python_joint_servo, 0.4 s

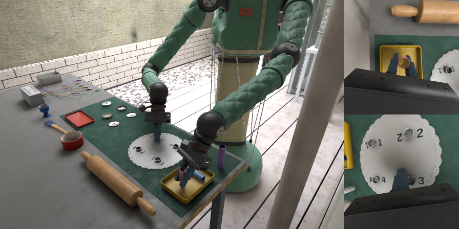R joints 3 41 -8 107 33 -73 -133, 718 -479 18, 48 0 -88, -43 -87 -23, 0. L joints 66 -16 -79 29 -112 45 -10, 979 -360 41, 33 -43 -84, -79 -61 0, 19. Torso joints 798. Camera 1525 -330 595, -87 -9 -49, -9 100 -2
right.servo_j([0.058, 0.724, -0.134, 1.871, 0.583, -1.279, -2.316])
right.gripper.move(0.000)
left.servo_j([1.149, -0.282, -1.375, 0.502, -1.950, 0.785, -0.166])
left.gripper.move(0.019)
torso.move(0.798)

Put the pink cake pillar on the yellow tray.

right.servo_j([0.058, 0.721, -0.138, 1.863, 0.584, -1.278, -2.318])
left.servo_j([1.143, -0.301, -1.370, 0.460, -1.939, 0.772, -0.197])
left.gripper.move(0.000)
